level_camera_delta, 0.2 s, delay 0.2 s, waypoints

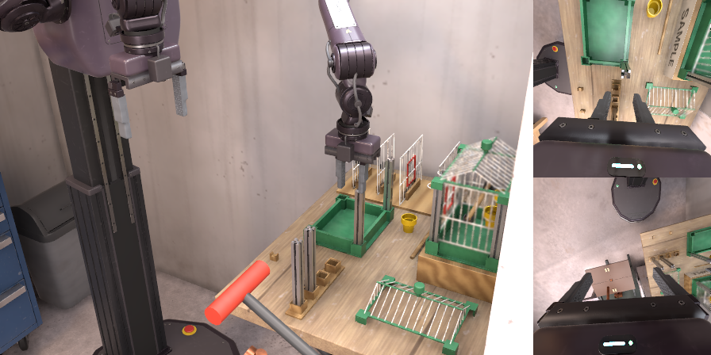R -208 384 959, 0 100 0, 67 0 74, 110. L 161 651 1189, 0 100 0, 84 0 -54, 40. Base. Camera 863, -2 47 88, 100 4 0

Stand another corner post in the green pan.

R499501497500500500500 L428495414499501500500 B500500500
